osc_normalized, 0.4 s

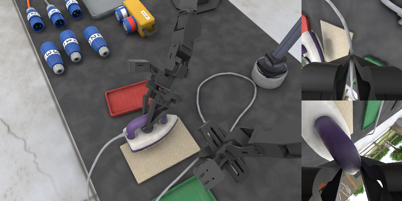R 436 98 120, 66 53 -53, -16 79 59, 21. L 327 212 66, 38 -32 -87, -32 83 -45, 5. Camera 487 439 743, -11 -54 -84, -95 29 -7

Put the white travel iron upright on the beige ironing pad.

[-0.030, 0.176, -0.109, 0.000, 0.012, 0.017, 0.66, -0.105, 0.105, 0.004, -0.091, -0.047, -0.054, 1.00]
